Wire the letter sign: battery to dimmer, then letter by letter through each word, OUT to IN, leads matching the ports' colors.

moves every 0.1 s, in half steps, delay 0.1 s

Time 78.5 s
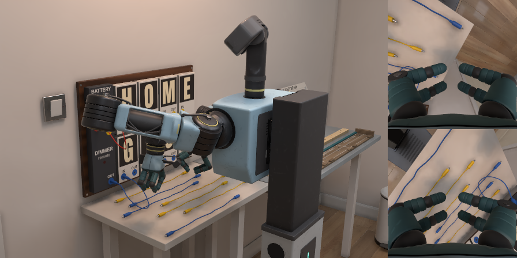C515 R496649642474596490404473493018t519483609i519517609m481517609r481483609e558599708 L464650600489599489478487403018t519517609i519483609m481483609r481517609e439569542

B505476499
R505500507500500500500 B508463499
B509457499
B508462499
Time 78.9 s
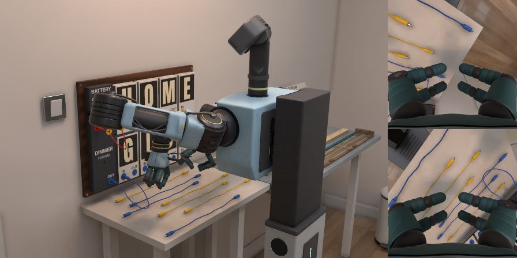C515 R503650655474596490404473494018t519483609i519517609m481517609r481483609e565599721 L470650614489599489478486404018t519517609i519483609m481483609r481517609e445569556

B505475499
hold
hold
hold
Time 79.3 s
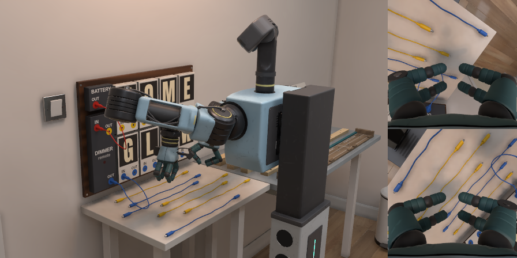C515 R506649661474596490404473494018t519483609i519517609m481517609r481483609e567599726 L473650619489599489477486404018t519517609i519483609m481483609r481517609e448569560

R502500500
hold
hold
hold
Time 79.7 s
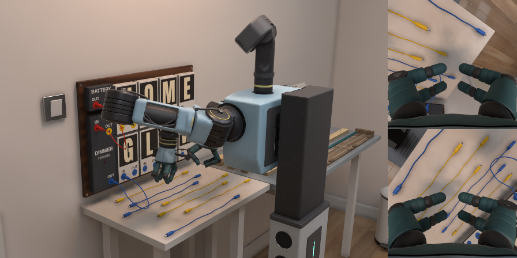C515 R506650661474596490404473494018t519483609i519517609m481517609r481483609e568599726 L473650620489599489477486404018t519517609i519483609m481483609r481517609e448569561

hold
hold
hold
hold
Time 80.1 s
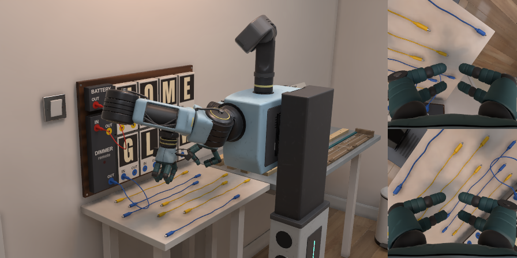C515 R506650661474596490404473494018t519483609i519517609m481517609r481483609e568599726 L473650619489599489477487404018t519517609i519483609m481483609r481517609e448569561

R498506525502492498500
R491516548505482495500
R484526579509470493500
R479532598511462492500
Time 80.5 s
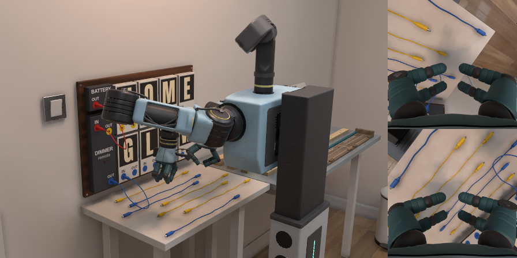C515 R504652668477597490404476484018t519483609i519517609m481517609r481483609e571599727 L473650619489599489477487404018t519517609i519483609m481483609r481517609e448569561

R477534613513458490500
R476536619515456490500
R476536621515454490500
R475538623515454490500
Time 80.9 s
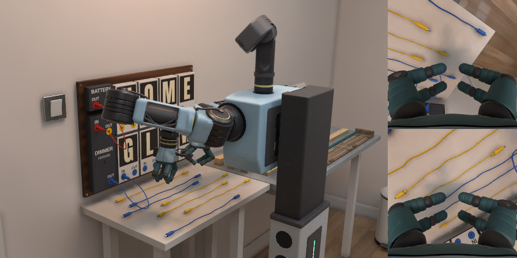C515 R500658688486599492410484458018t519483609i519517609m481517609r481483609e575598728 L473650619489599489477486404018t519517609i519483609m481483609r481517609e448569561

R473538624515454490500
R475540623515454490500e481496497
R475546615515456492500
R478556605513460492500
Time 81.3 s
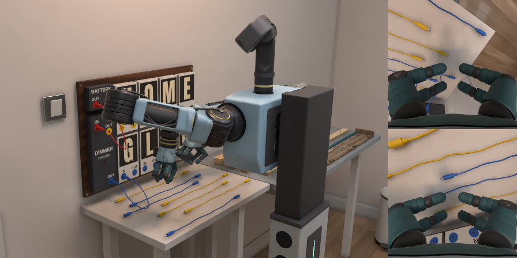C515 R495666709493600497424493435018t519483609i519517609m481517609r481483609e572597728 L473650619489599489477486404018t519517609i519483609m481483609r481517609e448569561

R483566584511466494500
R488568565509474495500
R494550537508484497500
hold
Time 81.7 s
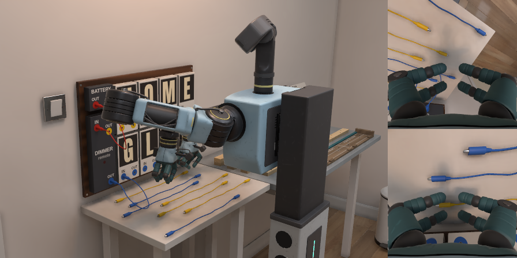C515 R493677722498600501436499423018t519483609i519517609m481517609r481483609e568601726 L473650619489599489477486404018t519517609i519483609m481483609r481517609e448569561

R500508502
R500500500502500502500
hold
hold
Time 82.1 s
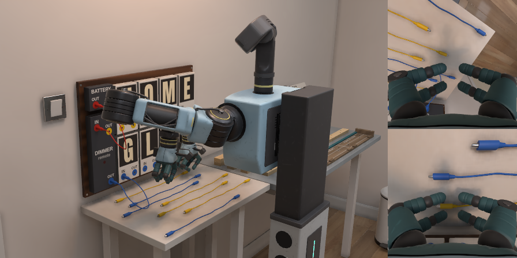C515 R492678723497600502437500422018t519483609i519517609m481517609r481483609e567601726 L473650619489599489477486404018t519517609i519483609m481483609r481517609e448569561

hold
hold
R499498496
hold
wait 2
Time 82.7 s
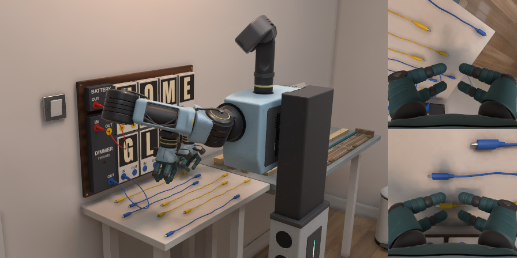C515 R492678722497600502437500422018t519483609i519517609m481517609r481483609e567601726 L473650619489599489477486404018t519517609i519483609m481483609r481517609e448569561

hold
R489506510
R477512520
R473522522
R478528518
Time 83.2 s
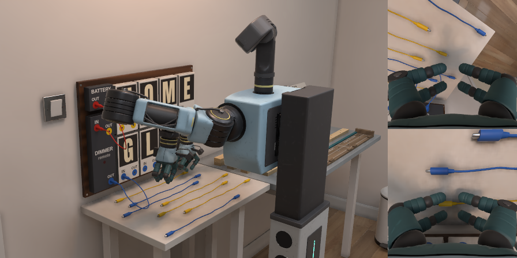C515 R489680725497600502437500422018t519483609i519517609m481517609r481483609e564603724 L473650619489599489477486404018t519517609i519483609m481483609r481517609e448569561

R489530510
R496528503
R500520500
R504512497
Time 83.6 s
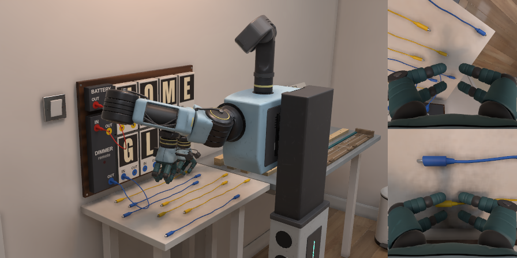C515 R487685726497600502437500422018t519483609i519517609m481517609r481483609e561605722 L473650619489599489477486404018t519517609i519483609m481483609r481517609e448569561

R511506492
R518502485
R529500477e520492511
R534500472
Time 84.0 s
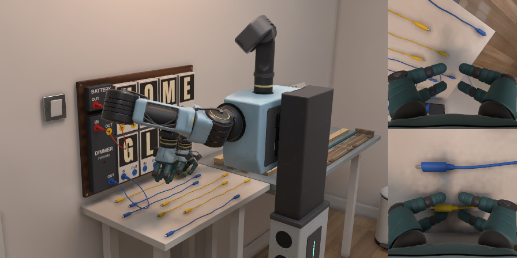C515 R489685724497600502437500422017t519483609i519517609m481517609r481483609e564605723 L473650619489599489477486404018t519517609i519483609m481483609r481517609e448569561

R536500472
R534498472
R523486480
R514472488500504500500
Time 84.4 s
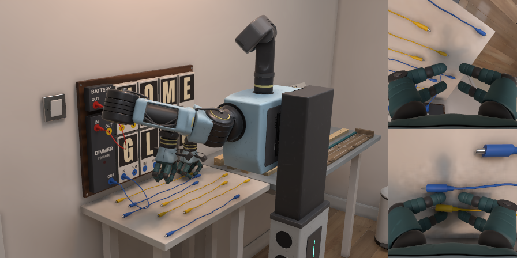C515 R495685720497600502437500422018t519483609i519517609m481517609r481483609e568604725 L473650619489599489477486404018t519517609i519483609m481483609r481517609e448569561

R509464491500516500500
R508466487498530500500
R508472485498542500500
R506478487498546500500
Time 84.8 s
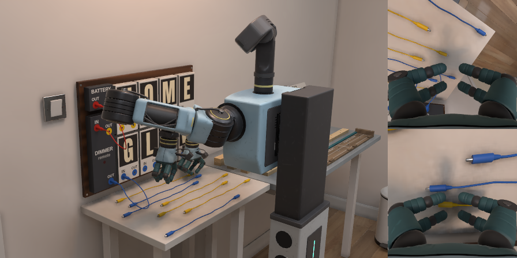C515 R496679718497600502426499432018t519483609i519517609m481517609r481483609e571602726 L473650619489599489477486404018t519517609i519483609m481483609r481517609e448569561

R502484490498548498500
R499490494498548498500
R497496494498548500500
R498498498500548500500
